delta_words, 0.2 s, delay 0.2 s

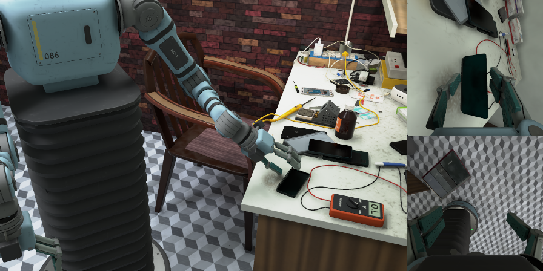R -351 657 540, 0 100 0, -89 0 -45, 120. L 250 695 988, 77 63 5, 60 -70 -38, 62. Camera 1476, 0 51 86, 100 -1 0

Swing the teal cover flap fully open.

R right 0 L left 1 up 5 away 4 tipaway 5 cw 3 tipleft 18
